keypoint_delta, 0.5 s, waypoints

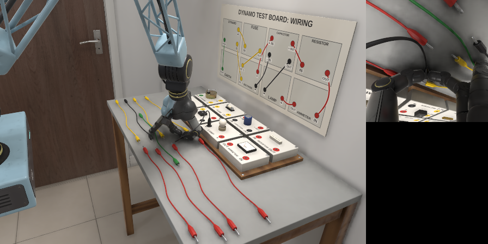R 0 494 862, 7 96 25, -86 -7 51, 4, tips 0 -16 159, 30 113 167, 0 11 160, -30 112 168. Camera 503, 0 46 89, 100 0 0

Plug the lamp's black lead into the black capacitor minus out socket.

R500489501496499503503499498t500511494i500496503m500483490r500497501
